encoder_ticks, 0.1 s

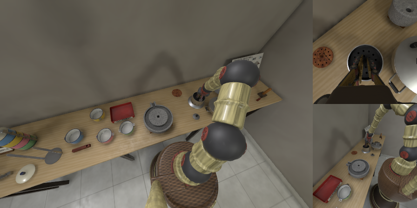R joints 31 17 42 88 -1 8 2, 598 -338 109, 36 -22 -91, -52 -85 0, 13. Torso joints 245. Head -9 57. Camera 47 177 943, 53 -8 -84, -15 -99 0
2399,2245,2525,3048,2035,2138,2070,13,245,1951,2701

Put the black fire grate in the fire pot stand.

2399,2250,2526,3046,2036,2132,2068,0,245,1950,2701
